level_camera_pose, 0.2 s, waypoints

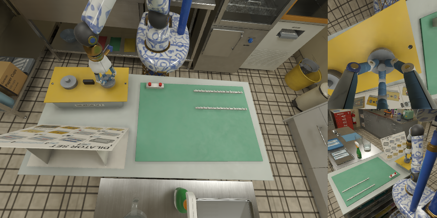R -234 617 439, -1 100 1, 62 1 -78, 16, tips 0 -17 146, 13 7 146, -14 8 146. Base. Camera 732, 7 91 42, 100 -8 0
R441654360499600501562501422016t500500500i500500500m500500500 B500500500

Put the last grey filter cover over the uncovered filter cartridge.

R441655360499600501563501422001t500515493i484489490m518488488
